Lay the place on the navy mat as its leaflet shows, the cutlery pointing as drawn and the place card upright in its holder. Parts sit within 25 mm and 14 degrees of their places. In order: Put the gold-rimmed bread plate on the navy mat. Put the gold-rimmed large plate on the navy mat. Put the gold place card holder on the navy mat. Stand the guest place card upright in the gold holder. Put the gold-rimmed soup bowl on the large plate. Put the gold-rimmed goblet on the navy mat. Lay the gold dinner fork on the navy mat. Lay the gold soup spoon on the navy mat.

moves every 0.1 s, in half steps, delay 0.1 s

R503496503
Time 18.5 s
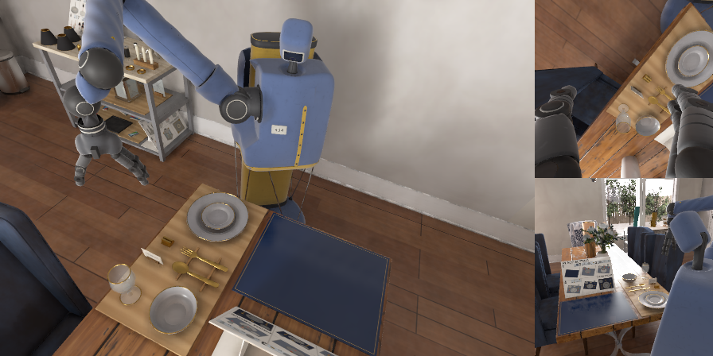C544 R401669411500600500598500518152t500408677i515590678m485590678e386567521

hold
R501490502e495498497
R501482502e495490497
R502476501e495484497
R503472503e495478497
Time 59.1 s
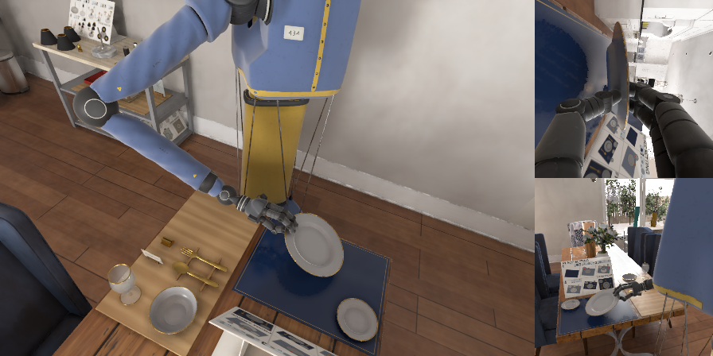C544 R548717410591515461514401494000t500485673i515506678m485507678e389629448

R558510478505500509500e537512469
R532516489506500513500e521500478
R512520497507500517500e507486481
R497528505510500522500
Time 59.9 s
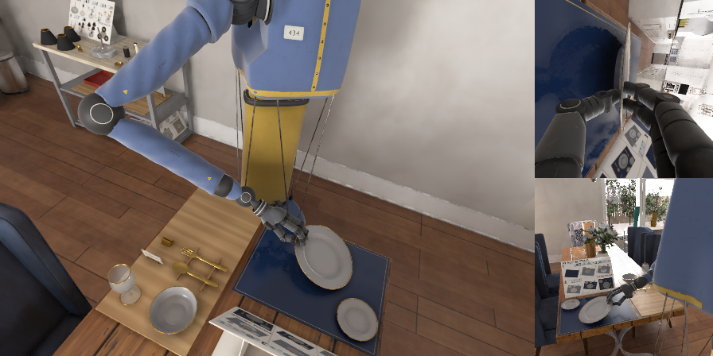C544 R556730406582547465543411482000t500484674i515504677m485505676e398626436

R499532502514500529500e523474463
R501526502511500524500t500519492i500480489m500480488e523482469
R501522502507500519500e520486474
R501514502506500515500t500522491i500482490m500481489e516490481
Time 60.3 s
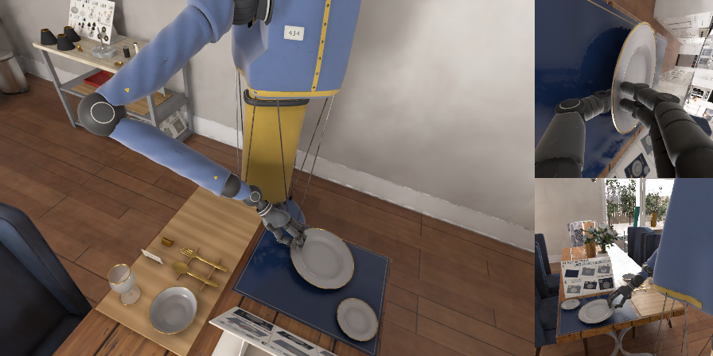C544 R555737407571564470558423475000t500481676i515503676m485503675e402622430

R501508502e511492487
R501504502502498506500e506494492
hold
R501500502501500504500
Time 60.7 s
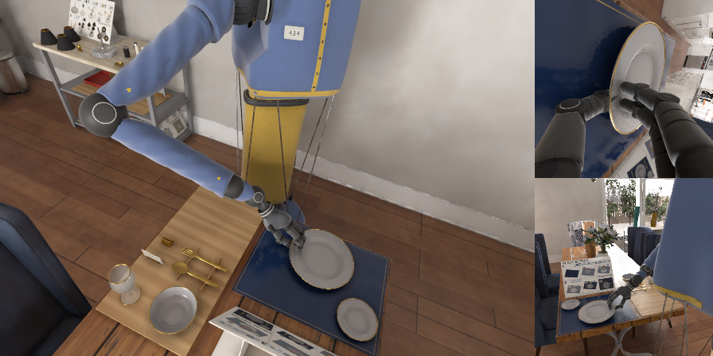C544 R555739407568567471562426474000t500480676i515503676m485503675e404621427

hold
R502500501t500518493i500486493m500486493
R502498501t500506498i500495498m500495498
Rt500499500i500501500m500501500
R502496501t500498500i500502500m500502500
R502494501t500498499i500503500m500504500
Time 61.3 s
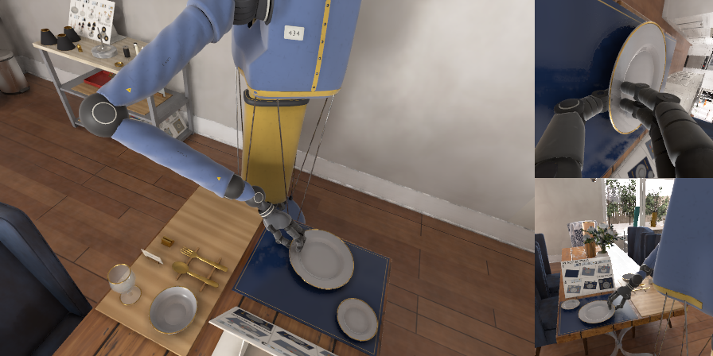C544 R555739407568568471562426474004t500477677i515504676m485504675e404621427

Rt500498499i500505500m500505500
Rt500497499i500513501m500512501
Rt500497500i500513502m500512503
Ri500510502m500510503
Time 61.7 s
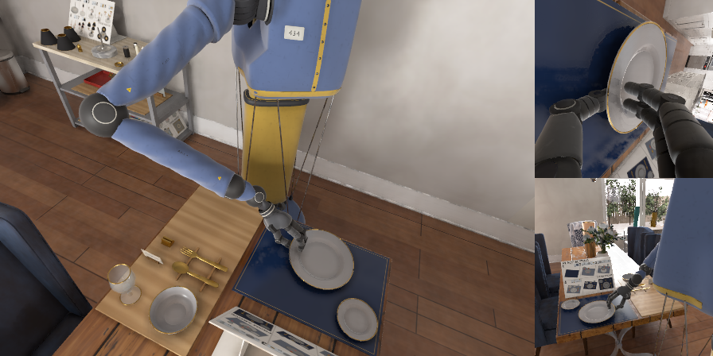C544 R555739407567568472563427474017t500472677i515512676m485512676e405620427

Ri500505501
Rt500495500i500508501m500508501
R493496506t500494499
R484494510i500505500m500505500
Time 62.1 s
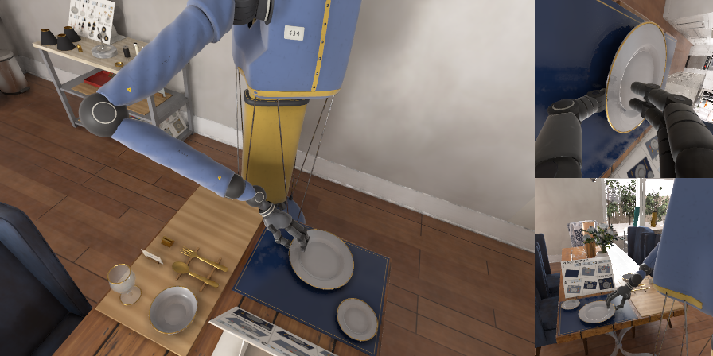C544 R555739407567568472563427474029t500470677i515522678m485522678e405620427

R477494515501500502500t500495500
R471492516501500504500
R465484518502500506500
R459476517505498509500t500501501e469460508
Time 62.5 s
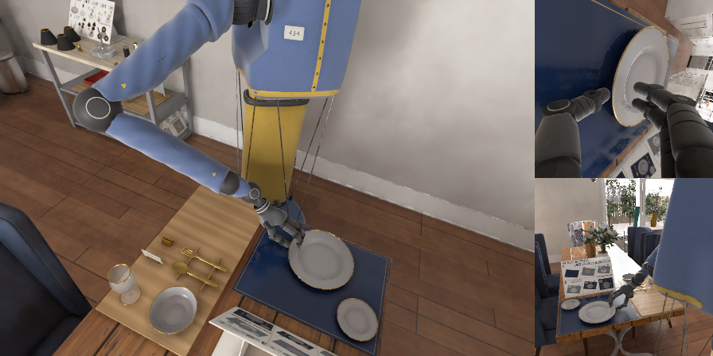C544 R549738409566570472564428473037t500465676i515525678m485525678e400619429

R452472513506492513500t500505501e468444503
R443472505506484513500t500508500e466436503
R432474502506476515500e464428504
R423474498505470517500e466426505
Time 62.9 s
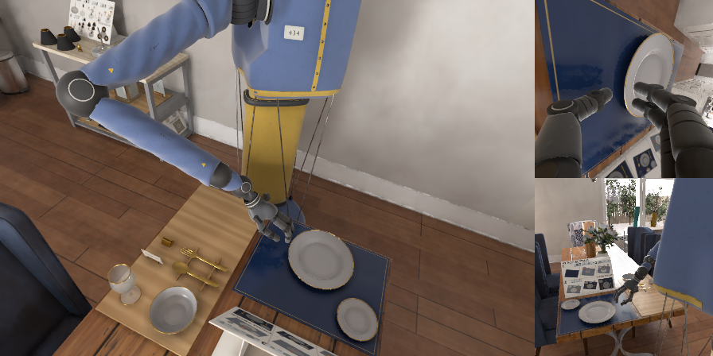C544 R537732412562576479572435476032t500471677i515525678m485525678e393608431

R420474497505466517500e469428506
R420476497505466517500e474432505
R422478496503466518500
R422480494503466518500
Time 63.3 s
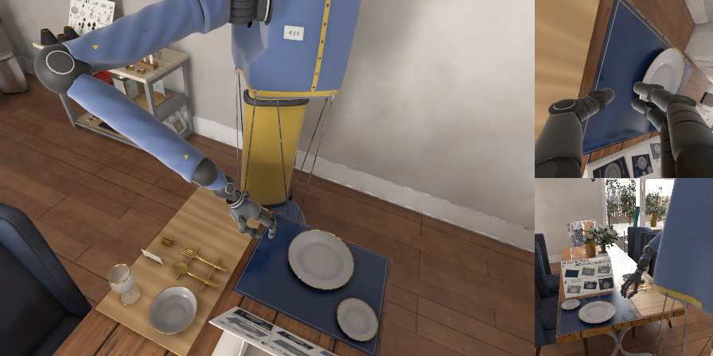C544 R519728411555583495583444494030t500473676i515525678m485525678e386593433

R424482496503466518500
R422482494501466518500e493452498
R422484496499466519500e492464502
R422488496497466519500e489486511
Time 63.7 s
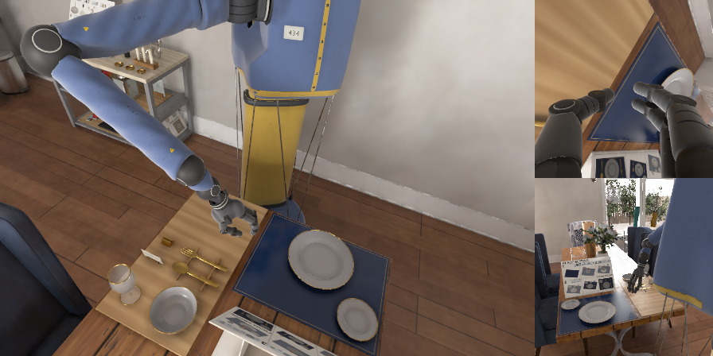C544 R502724410545589507588455516030t500473676i515525678m485525678e382583434

R422490496496466518500
R423492498496466518500
R423494498496466516500
R422498496494466516500
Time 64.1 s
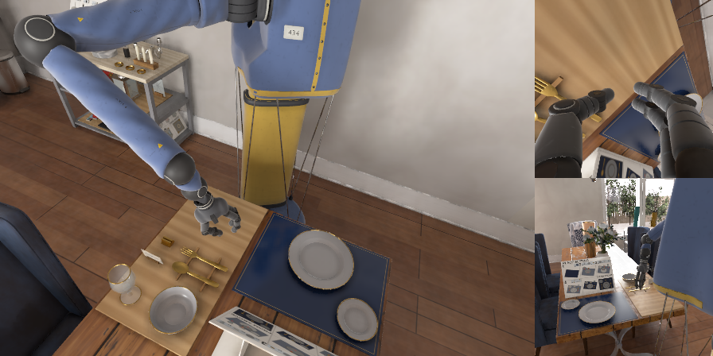C544 R484723410531594514585466539030t500473676i515525678m485525678e379579437

R422500496492466517500e491494511
R423502498492466517500e488502516
R423504500492466515500e486500518
R421506501489466513500e486492518
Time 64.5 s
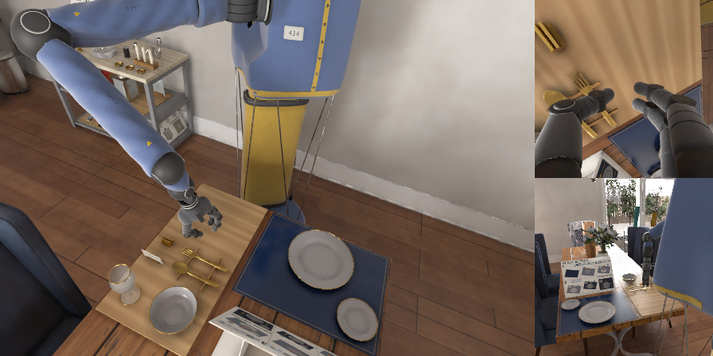C544 R467724409518597514575477562030t500473676i515525678m485525678e376577441

R421508501489466513500e483498523
R421510501489466513500e474508536
R421508499487466512500e472508543
R423510500486468510500
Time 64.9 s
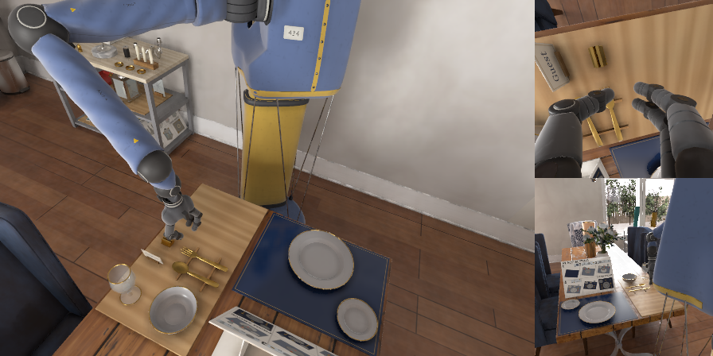C544 R449726408507599509558489580030t500473676i515525678m485525678e371576447

R432506500488472509500
R442506501489476507500
R461502500493484504500
R476500502495490503500
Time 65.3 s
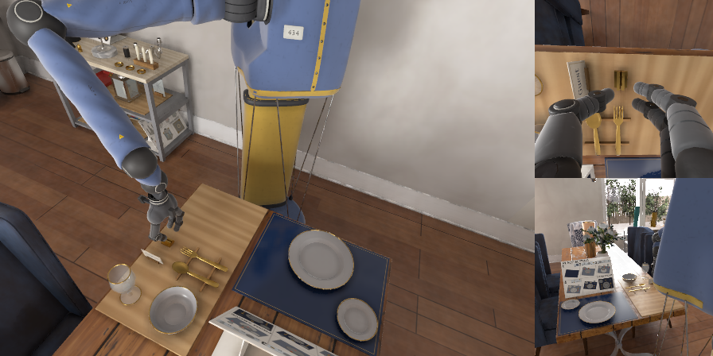C544 R434728407501600502541498591030t500473676i515525678m485525678e365576456

hold
R501498502
hold
hold
hold
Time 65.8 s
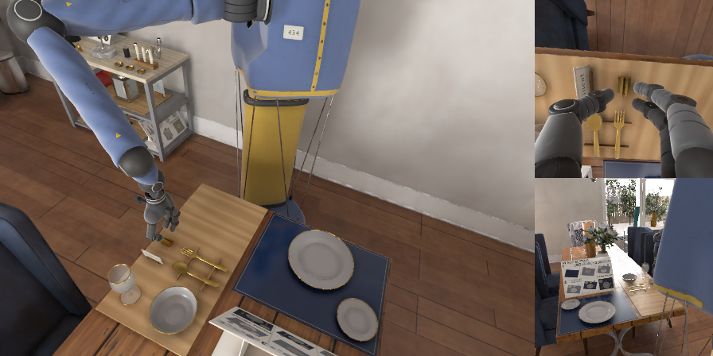C544 R432729407500600500538500592030t500473676i515525678m485525678e364576459

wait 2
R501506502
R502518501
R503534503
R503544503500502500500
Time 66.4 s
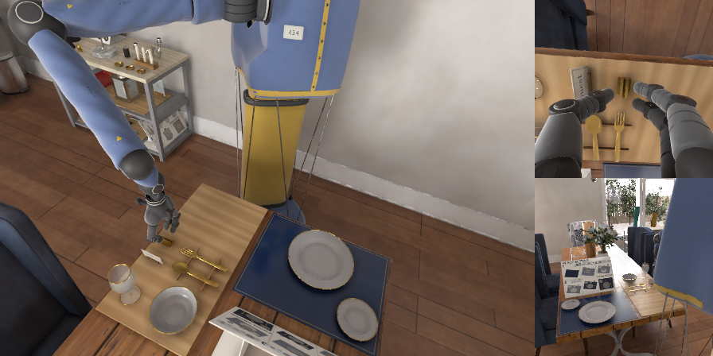C544 R432732407500600500539500592030t500473676i515525678m485525678e365577458

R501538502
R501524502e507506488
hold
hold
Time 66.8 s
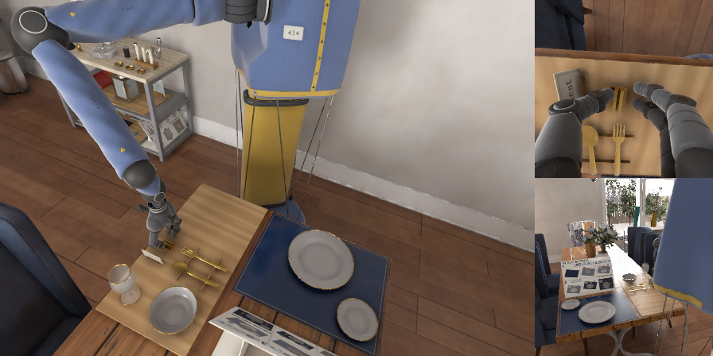C544 R432740407500600501539500592030t500472676i515525678m485525678e367580454

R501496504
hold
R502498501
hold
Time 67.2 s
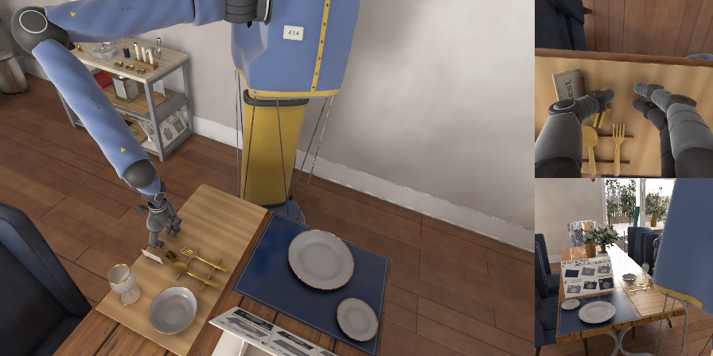C544 R432740407500600500539500592030t500473676i515525678m485525678e367580454

hold
R501492502
R501484502
R505472497500502500500
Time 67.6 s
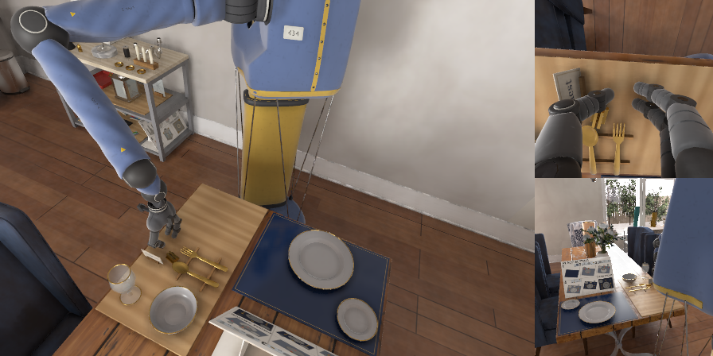C544 R432739407500600500539500592030t500473676i515525678m485525678e367580454

R509464487500506500500
R517464471500514500500
R525468456500522500500
R528474449500524500500
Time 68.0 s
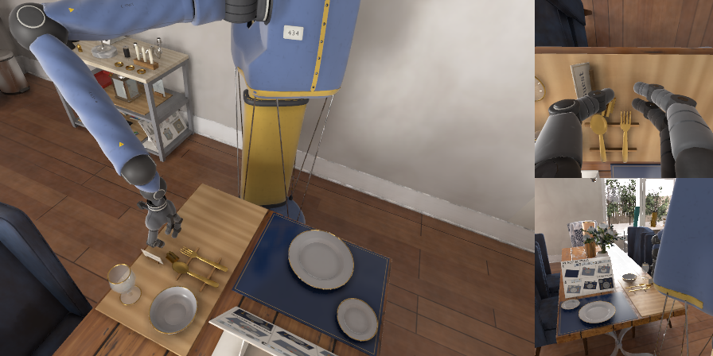C544 R435732402500600500547500589030t500473676i515525678m485525678e367578454

R523480454500522500500
R518484468500518500500e517494472
R512488482500512500500e513494480
R506492492e506504492
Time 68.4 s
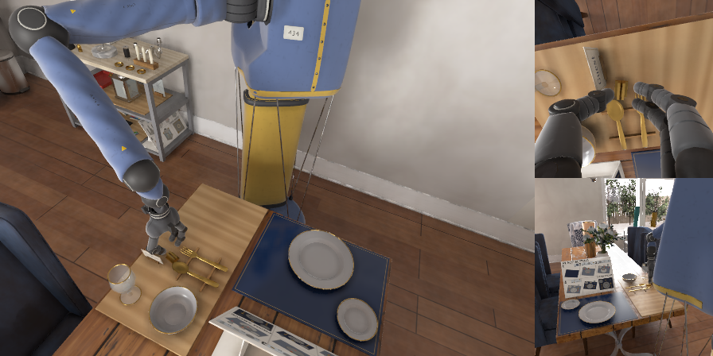C544 R439729393501600500559500580030t500473676i515525678m485525678e371577448

Re503506497
hold
hold
hold
R502496501
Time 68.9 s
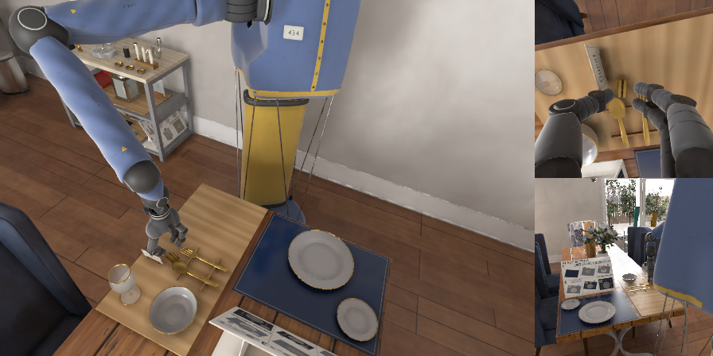C544 R440729392500600500560499580030t500473676i515525678m485525678e372577447

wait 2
R501498502
R502506499
R505518497499500502500
R507536496
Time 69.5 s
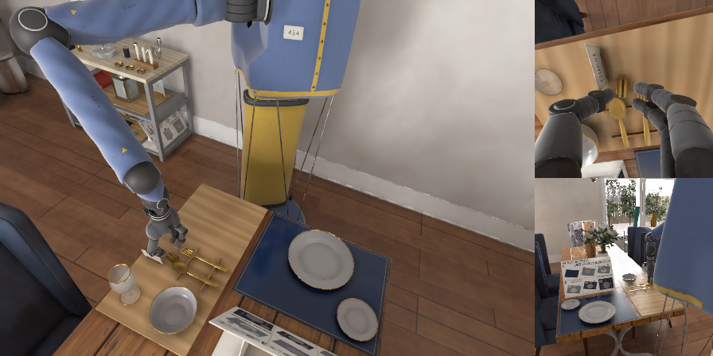C544 R440730392500600500560500580030t500473676i515525678m485525678e372578446

R505546497
R503538497
R501524502
R501510502
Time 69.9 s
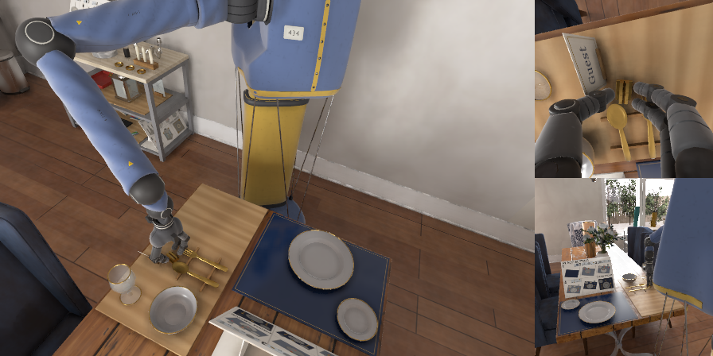C544 R441739391499600500560500580029t500474676i515525678m485525678e376582442

Rt500498501
hold
Rt500495502
hold
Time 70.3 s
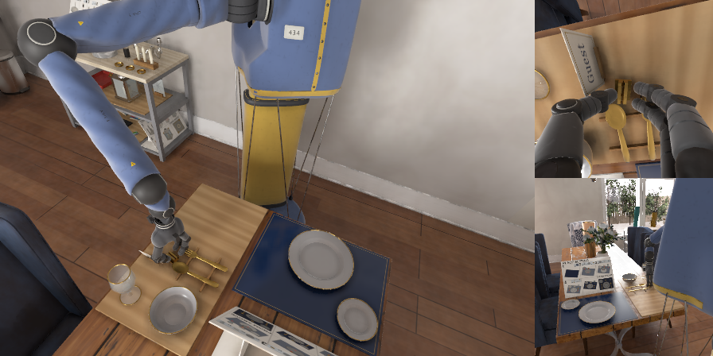C544 R441739391499600499560502580025t500478675i515525678m485525678e376583442

Rt500492502
Rt500496501
Rt500500499
Rt500502499
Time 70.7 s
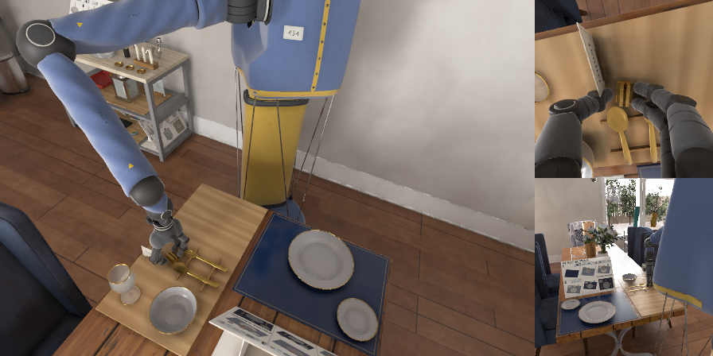C544 R440740391499600500560501580032t500471677i515525678m485525678e376583442

Rt500507499i500495500m500495500
Rt500505500
Rt500505500i500495500m500495500
Rt500505500i500495500m500495500
